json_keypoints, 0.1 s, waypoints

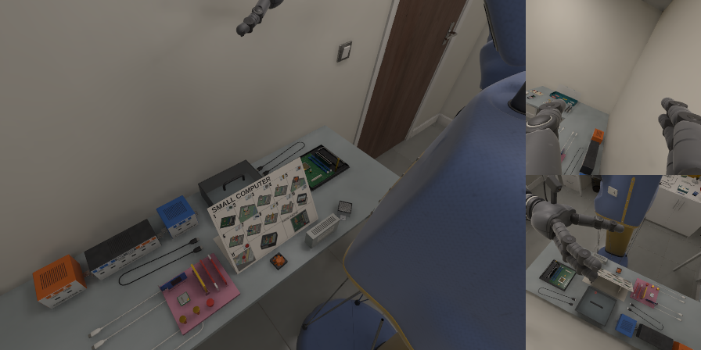R 681 88 837, 7 100 -7, 93 -4 36, 152, tips 0 -92 177, 15 90 178, -15 90 178. Base. Camera 38 509 1065, 52 -43 -74, -66 -75 -3
{"arm": {"points": [672.7, -31.7, 845.1, 600.3, 91.1, 806.1, 760.9, 84.5, 868.2], "thumb": [0.0, -91.8, 176.7], "index": [15.2, 90.2, 178.2], "middle": [-15.2, 90.2, 178.2]}, "base": [0.0, 0.0, 0.000]}

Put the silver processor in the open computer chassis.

{"arm": {"points": [671.8, -28.9, 845.7, 599.7, 93.9, 806.3, 760.1, 87.3, 868.7]}, "base": [-6.2, 19.4, -0.001]}
